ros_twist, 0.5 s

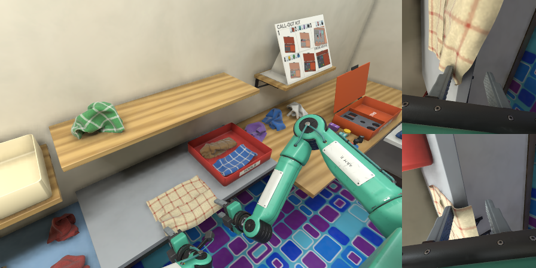R 567 -80 825, 87 1 -49, -49 0 -87, 52. L 579 140 825, 87 1 -50, -50 0 -87, 51. Base. Camera 183 281 1605, 64 -46 -61, -58 -81 -1

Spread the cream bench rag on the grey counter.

right_twist: {linear: {x: 0.010, y: -0.001, z: -0.001}, angular: {x: 0.00, y: 0.00, z: 0.00}}
right_gripper: {position: 0.051}
left_twist: {linear: {x: -0.001, y: 0.000, z: -0.001}, angular: {x: 0.00, y: 0.00, z: 0.00}}
left_gripper: {position: 0.050}
cmd_vel: {linear: {x: 0.000, y: 0.000}, angular: {z: 0.000}}
